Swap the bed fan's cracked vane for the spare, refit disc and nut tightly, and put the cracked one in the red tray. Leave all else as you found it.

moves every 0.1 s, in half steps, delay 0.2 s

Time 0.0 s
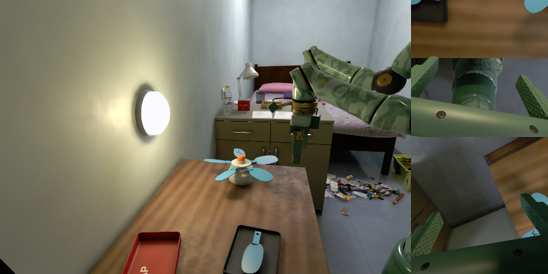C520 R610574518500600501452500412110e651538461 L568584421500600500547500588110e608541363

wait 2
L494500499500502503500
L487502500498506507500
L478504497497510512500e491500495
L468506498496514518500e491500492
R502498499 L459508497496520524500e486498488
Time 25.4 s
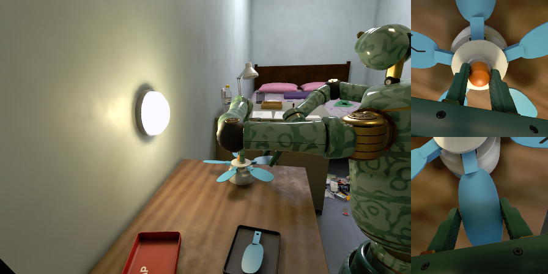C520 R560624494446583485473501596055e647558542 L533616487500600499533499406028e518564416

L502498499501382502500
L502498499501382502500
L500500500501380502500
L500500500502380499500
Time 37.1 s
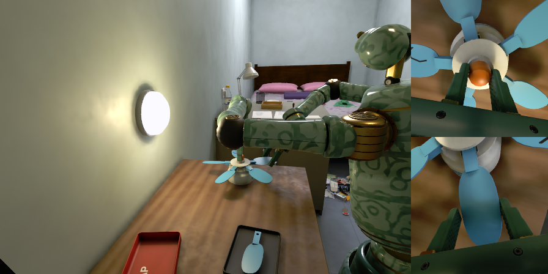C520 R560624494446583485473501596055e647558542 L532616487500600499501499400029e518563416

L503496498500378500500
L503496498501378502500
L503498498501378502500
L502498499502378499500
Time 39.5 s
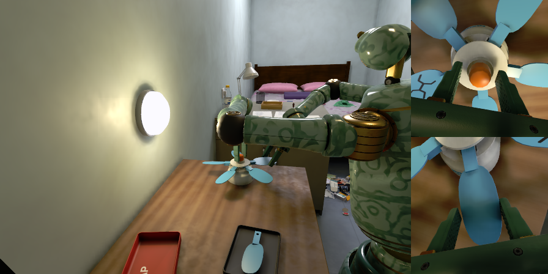C520 R560624494446583485473501596055e647558542 L533616486500600499423499436048e518557416

L502498499500620500500
L502498499500620500500
L503498500500620500500
L501498502500620500500
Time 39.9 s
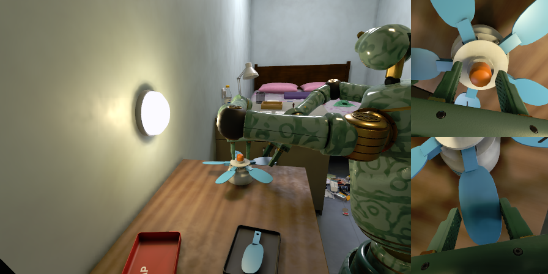C520 R560624494446583485473501596055e647558542 L533616487500600499405500530048e518553416

L500498500500614500460
L500500500500576500460
L502498499500538500464
hold
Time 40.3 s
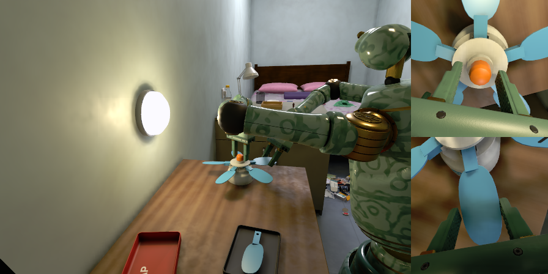C520 R560624494446583485473501596055e647558542 L533616487500600499451501587028e519550416

hold
hold
hold
hold
L502498499500456500500
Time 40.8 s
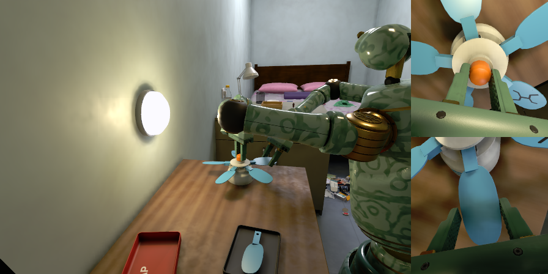C520 R560624494446583485473501596055e647558542 L533616487500600499456501590028e519550416

L500498500500410500500
L500498500500390500500
L500498500500390500500
L500498500500390500500
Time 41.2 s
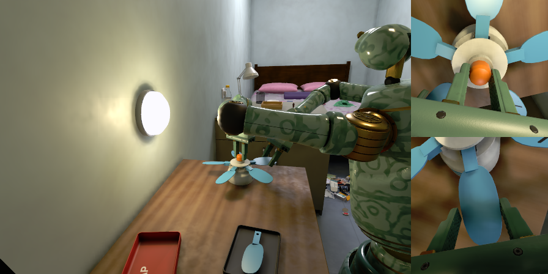C520 R560624494446583485473501596055e647558542 L533616487500600499417500556028e518552416

L500498500501388502500
L500498500500388500500
L499498498500388500500
L499498498501388502500
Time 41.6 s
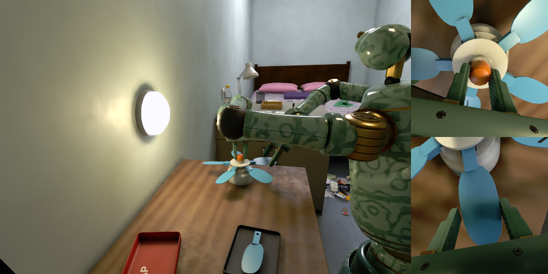C520 R560624494446583485473501596055e647558542 L532616487500600499402500478028e518555416

L499498498501388502500
L500498497500390500500
L500498497500390500500
L500498497501388502500
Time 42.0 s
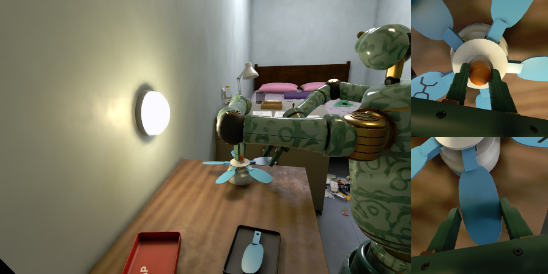C520 R560624494446583485473501596055e647558542 L532616487500600499449499414028e518559416

L500498497501388502500
L500498497500390500500
L502498499500388500500
L502498499500388500500
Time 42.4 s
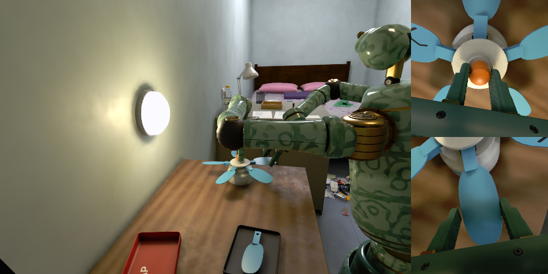C520 R560624494446583485473501596055e647558542 L532615486500600499537499407028e518563416

L502498499501390502500
L502498499501390502500
L502498499501390502500
L502498499501388502500
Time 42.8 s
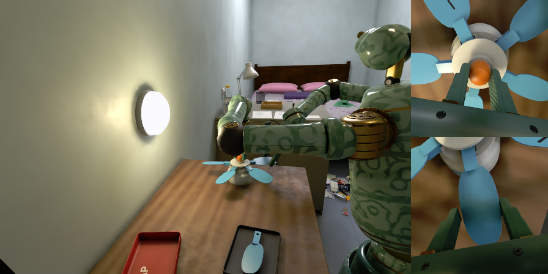C520 R560624494446583485473501596055e647558542 L532615486500600499593499464028e518568416

L503500498500396500500
L502496499502436499500
L502494499500476500500
L502494499500496500500
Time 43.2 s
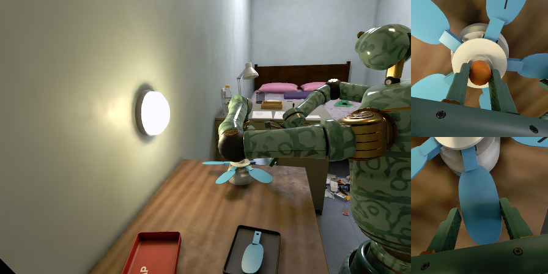C520 R560624494446583485473501596055e647558542 L532615486500600499598500521028e518572416

hold
hold
hold
L502488499
L502476499
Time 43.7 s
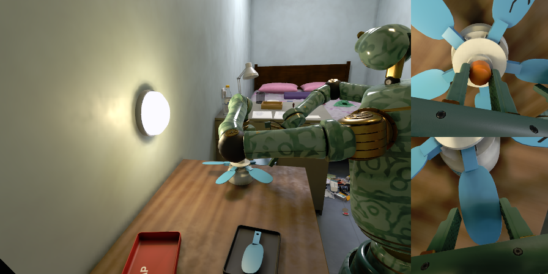C520 R560624494446583485473501596055e647558542 L532615486500600499597500523028e518572416

L502462493
L502454486500502500500
L500462472500504500500
L501478456500506500500
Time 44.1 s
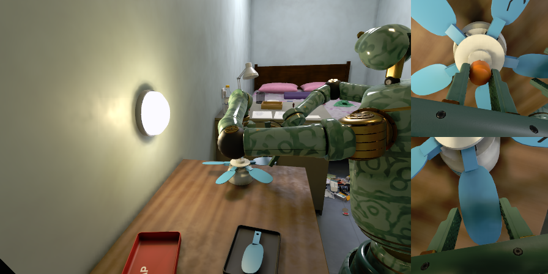C520 R560624494446583485473501596055e647558542 L533606484500600500598500522028e518567416

L502500438500508500500
L501520420500510500500
L499538412499514498500
L501548410497518500500
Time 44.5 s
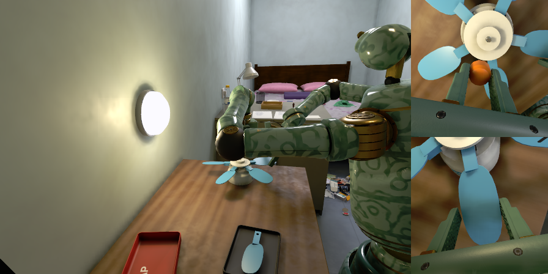C520 R560624494446583484473501596055e647558542 L532607473500600500599500517028e516568404

L501554415498518501500
L501560418500518500500
L500568423499516498500
L501574433498514501500
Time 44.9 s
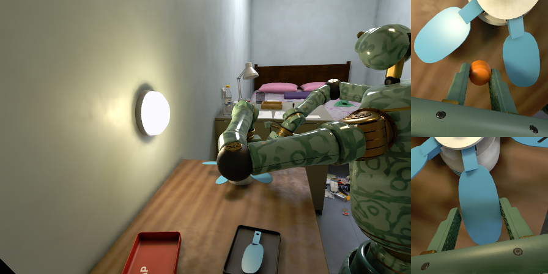C520 R560624494446583485473501596055e647558542 L532619454500600500600500504028e517572384

L500576452498510501500
L502570470
L500554487500502500500
L499534496
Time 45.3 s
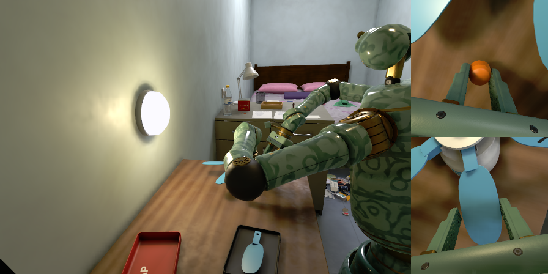C520 R560624494446583485473501596055e647558542 L533636443500600499600500496028e520575373

hold
L502502499500500500527
hold
hold
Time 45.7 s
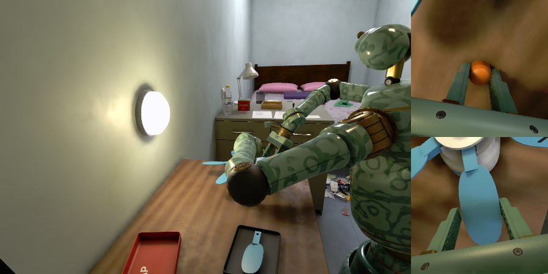C520 R560624494446583485473501596055e647558542 L532639443500600499600500496036e521577372

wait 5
L498500501
hold
hold
hold
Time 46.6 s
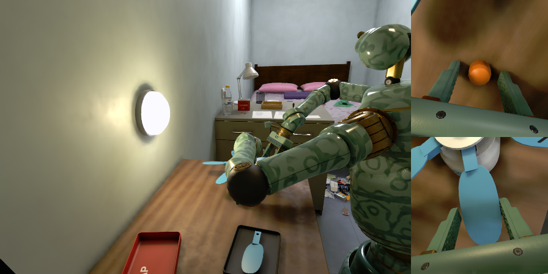C520 R560624494446583485473501596055e647558542 L532639443500600499600500496055e521577372

L502486499
L502474499
L502458499
L501444502
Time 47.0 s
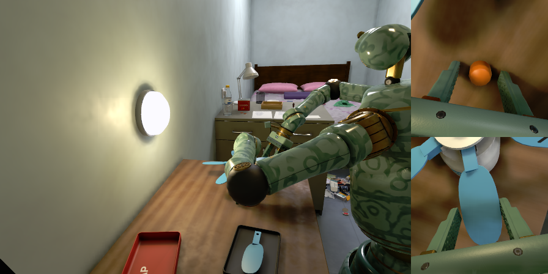C520 R560624494446583485473501596055e647558542 L532637443500600499600500496055e520576372

L500428513
L501420527
L501422550
L502432570
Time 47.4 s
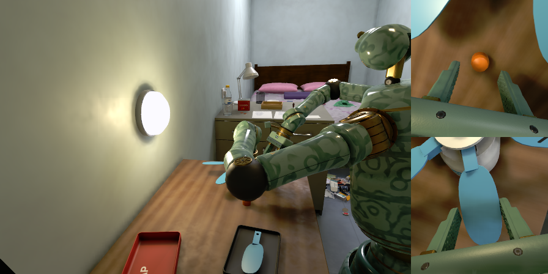C520 R560624494446583485473501596055e647558542 L532625445500600499600500496055e519572375

L501446588
L501456598
L501466601
L501474601
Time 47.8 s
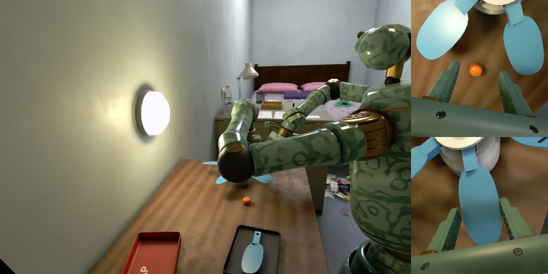C520 R560624494446583485473501596055e647558542 L532611461500600499600500496055e516570395

L501482591503500500500
L501490578
L500502551
L500510528
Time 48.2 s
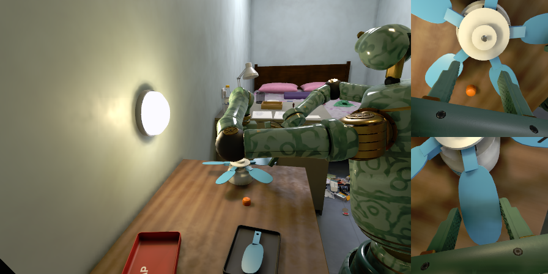C520 R560624494446583485473501596055e647558542 L532606481500600499600500496055e517567414

L499508511
hold
hold
hold
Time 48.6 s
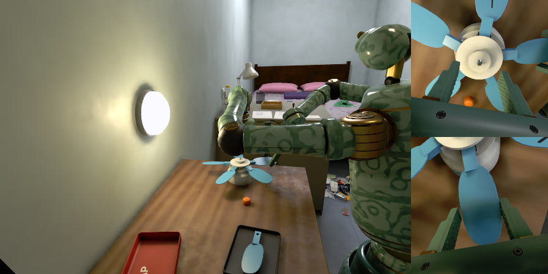C520 R560624494446583485473501596055e647558542 L532608487500600499600500496055e518567418

L500510497
L502522496
L502536496
L500544497
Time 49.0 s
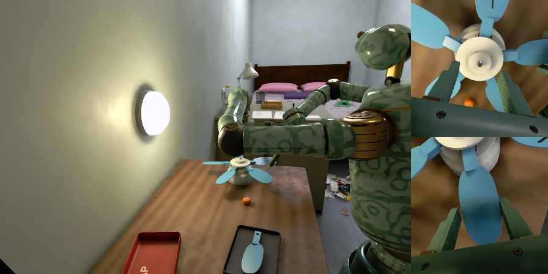C520 R560624494446583485473501596055e647558542 L532610487500600499600500496055e518569417

L502540499
L500528500
L500514500
hold
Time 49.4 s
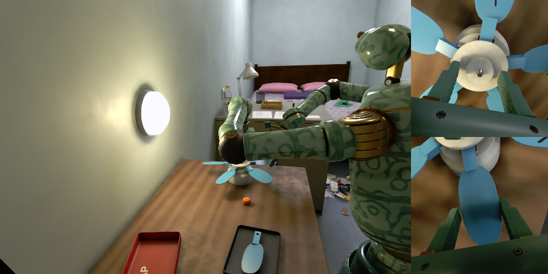C520 R560624494446583485473501596055e647558542 L532618487500600500600500496055e519574416

hold
L502498499500500500460
L502498499500500500460
L502498499500500500460
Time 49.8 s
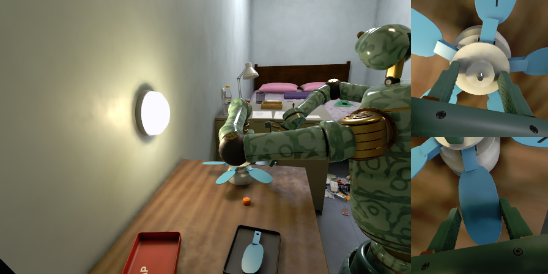C520 R560624494446583485473501596055e647558542 L532619487500600500600500496050e519574416

L502498499500500500490
L502498499500500500490
L500498500500500500490
hold
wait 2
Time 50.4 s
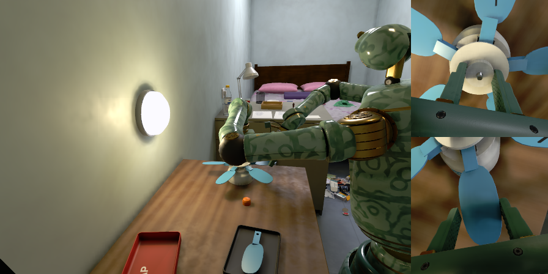C520 R560624494446583485473501596055e647558542 L532619487500600499600500496036e519574416

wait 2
L502490499
L502478499
L502466499
L499460498
L495456497
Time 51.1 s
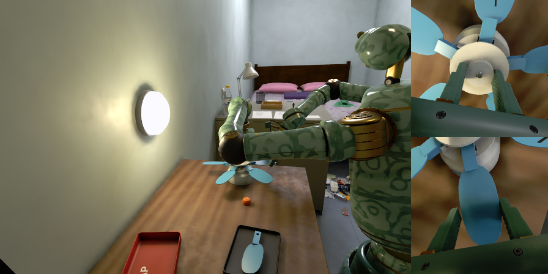C520 R560624494446583485473501596055e647558542 L532615487500600500600500496036e519572417

L486452496
L467458490
L445470485
L421486481
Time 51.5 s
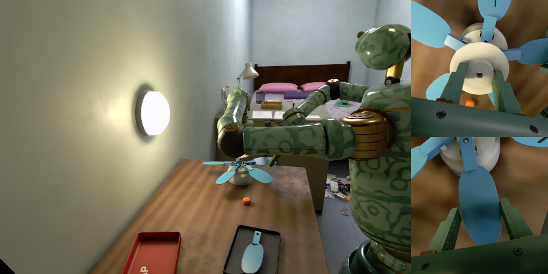C520 R560624494446583485473501596055e647558542 L529606486500600500600500496036e518566416

L406500478
L402518476
L405532476
L415550480
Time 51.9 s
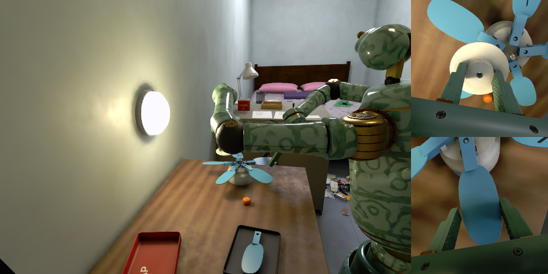C520 R560624494446583485473501596055e647558542 L513605482501600499600499496036e517564411

L428568483
L447586488
L465596492
L482592496
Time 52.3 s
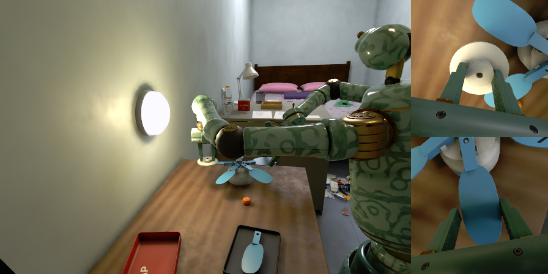C520 R560624494446583485473501596055e647558542 L495617478501600499600499496036e517569410

L492582499
L499560498
L500538497
L502516499
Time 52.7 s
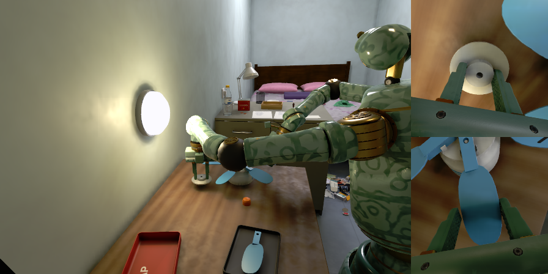C520 R560624494446583485473501596055e647558542 L492635477500600499600500496036e518578410

L503504500500500500519
hold
hold
hold
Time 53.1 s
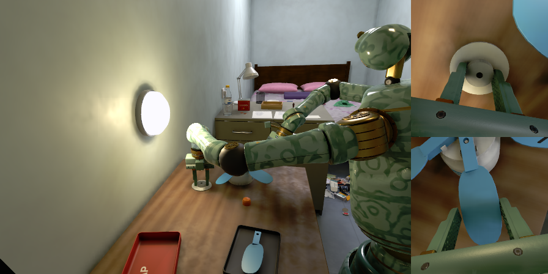C520 R560624494446583485473501596055e647558542 L492639477500600499600500496055e518579410

L500498500
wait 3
L502488499
L502472499500500500477
L503450500498500501500
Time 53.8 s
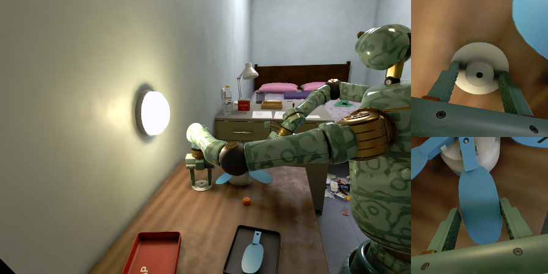C520 R560624494446583485473501596055e647558542 L492638477500600499600500496055e518579410

L507432502496500501500
L521422507487500500500
L534420514482500499500
L551430526476502501500
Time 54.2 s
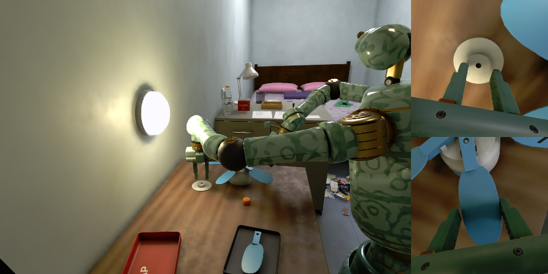C520 R560624494446583485473501596055e647558542 L493625478500600495600500496032e517571412

L569446535470502501500
L581464541467500500500e532448592
L587474546466500502500e545450599
L588484547468500502500e557458601
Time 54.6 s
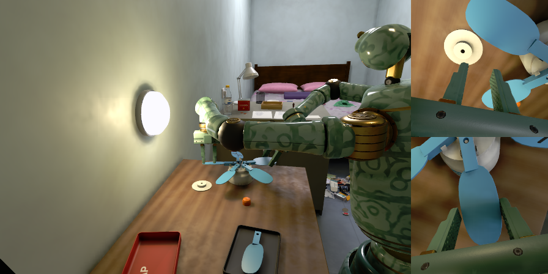C520 R560624494446583485473501596055e647558542 L507614485499597475600500495032e522560427

L590488549473502501500
L583492544480500501500
L572496540486500501500
L551498529492500499500
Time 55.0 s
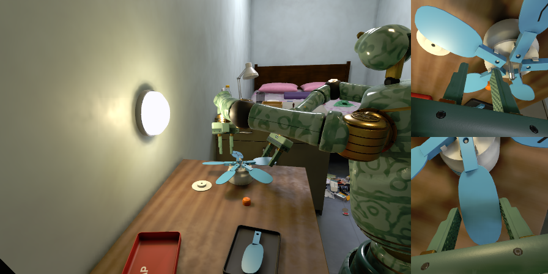C520 R560624494446583485473501596055e647558542 L523611494497590457600500494032e534554447

L532500518
L515500506
hold
hold
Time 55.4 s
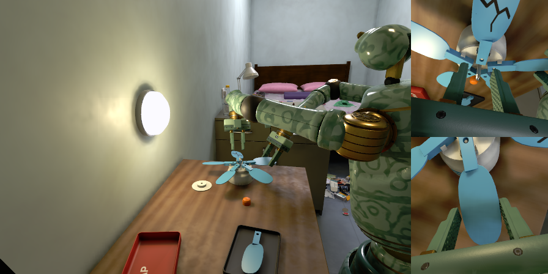C520 R560624494446583485473501596055e647558542 L532611499498588453600500495032e540554453

hold
L499508498500498500500
L498520497500496500500
L499536498500494500500
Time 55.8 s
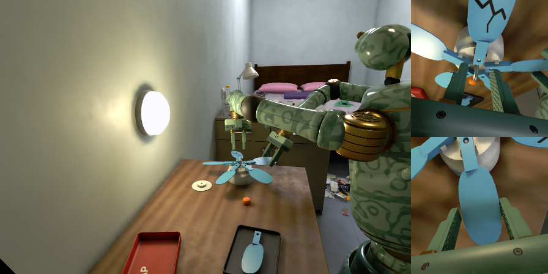C520 R560624494446583485473501596055e647558542 L532612499498588453600500496032e540555453

L499544498500494500500
L500540500
L500528500
L502514499
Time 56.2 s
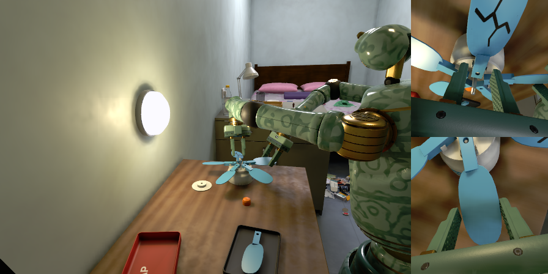C520 R560624494446583485473501596055e647558542 L532621499500588452600499499032e540560454

hold
hold
hold
L499498498500500500468
hold
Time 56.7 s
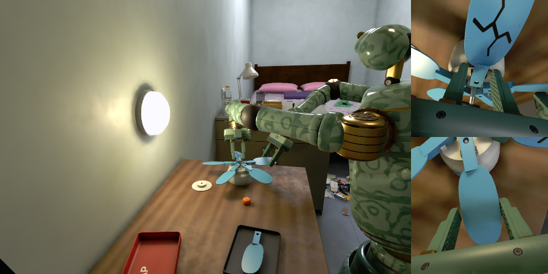C520 R560624494446583485473501596055e647558542 L532622499500588452600500499032e540562454

L502498499
hold
L502498499506500501500
L502496499518500501500
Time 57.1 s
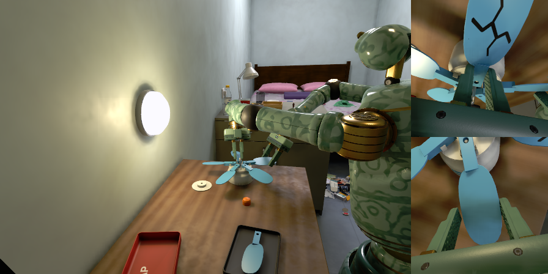C520 R560624494446583485473501596055e647558542 L532622499500588452600500499017e540562454

L499492498520500499500
L499488498
L500486500503500500500
L502480499
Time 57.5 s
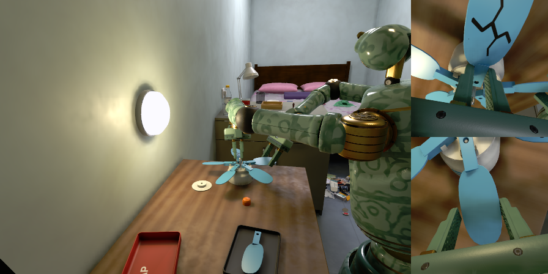C520 R560624494446583485473501596055e647558542 L532620499500592462600499499017e534562448

L502482499
L502490499
hold
hold
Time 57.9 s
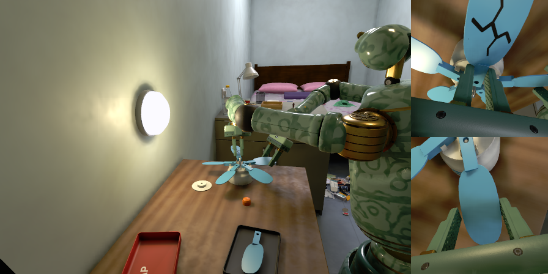C520 R560624494446583485473501596055e647558542 L532618499500593462600500498017e534560447

L500484500
L500470497
L496454488502504499500
L489444476502508496500
L474444457504516492500
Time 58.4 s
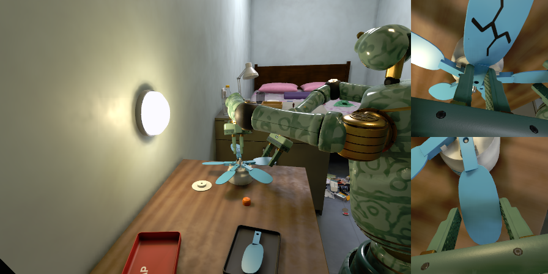C520 R560624494446583485473501596055e647558542 L532612498499593462600500497017e533556446

L463458437505526491500
L452474420510538487500
L448490411512548483500
L444500409514560482500
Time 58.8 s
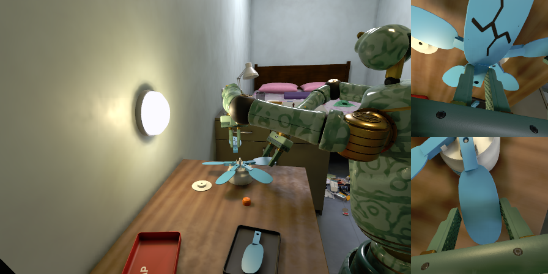C520 R560624494446583484473501596055e647558542 L526604488499594466598495483017e524550431

L444506409516570482500
L445512411519578482500
L446516413519584482500
L445518414520590487500
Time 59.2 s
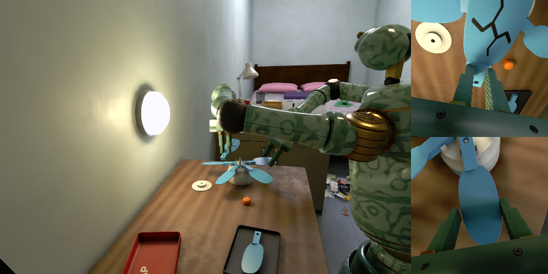C520 R560624494446583484473501596055e647558542 L514604470499598478579487440017e516551406

L446518415523596490500
L446518413523598494500
L447518414524598499500
L446520415524600504500
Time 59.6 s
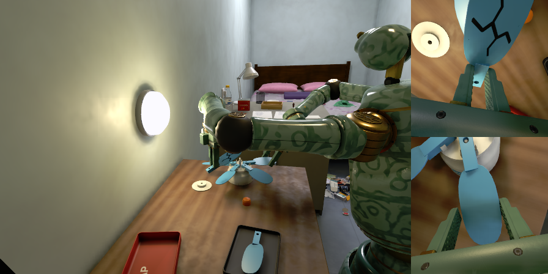C520 R560624494446583485473501596055e647558542 L502608451500600494522494403016e517554380

L447522417523598507500
L446522415521596511500
L446522415522592515500
L447522414522586518500
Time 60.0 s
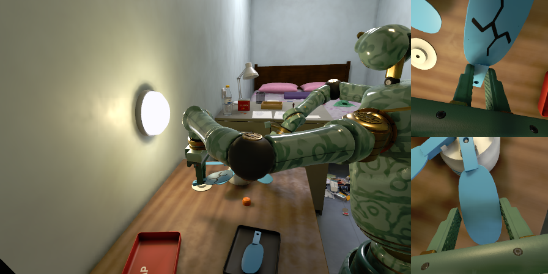C520 R560624494446583485474501596055e647558542 L490613433501599512452511413016e524559360

L447522414519580521500
L447522414517574522500
L447522414516566520500
L446524413513554520500
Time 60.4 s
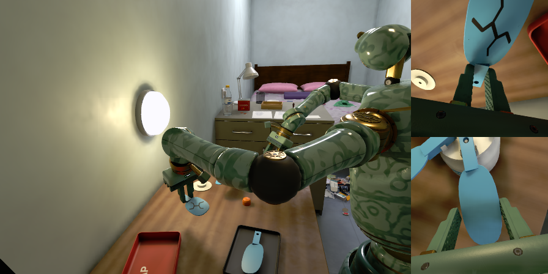C520 R560624494446583485474501596055e647558542 L479618415501596528410512459016e531562349

L446524413511544517500
L451522419508532514500
L459520428505522509500
L469514448502512506500
